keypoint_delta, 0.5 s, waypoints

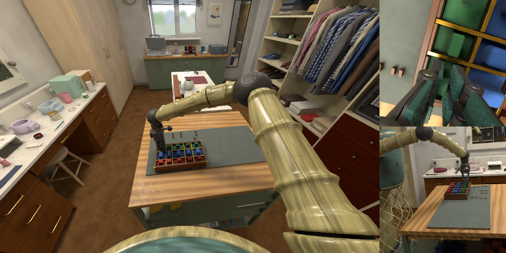R -184 642 583, 1 100 0, 13 0 -99, 11. Base. Camera 719, 0 63 77, 100 0 0

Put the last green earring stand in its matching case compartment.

R500501500498499516502499486 B501500500
